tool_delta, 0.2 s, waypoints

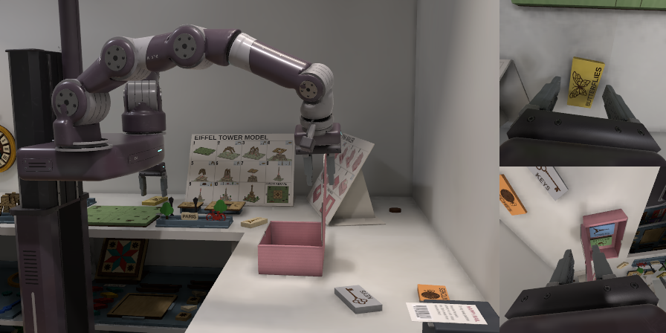R 152 199 1165, 10 92 37, -98 4 18, 36. L -388 406 2093, 2 100 5, -95 0 30, 80. Base. Camera 1208, 0 15 99, 100 2 0

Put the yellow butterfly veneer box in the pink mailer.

R501500500500500500500 L493502528499499501500 B500500500
